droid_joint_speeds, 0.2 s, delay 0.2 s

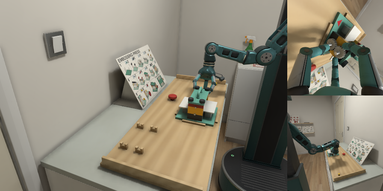R joints 80 24 79 8 -102 -76, 281 -433 90, 74 -3 -67, 67 -2 74, 42, tips 0 -26 152, 27 15 154, -28 16 154. Torso joints 732. Base. Camera 1312 -329 528, -83 -36 -42, -39 92 -1

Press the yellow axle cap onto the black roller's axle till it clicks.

[0.00, 0.00, -0.01, 0.00, 0.01, 0.00, 0.69, 0.000, 0.000, 0.000, -0.007, -0.007, -0.005, -0.005, 0.005, -0.002, 0.000, 0.000, 0.000, 0.00]
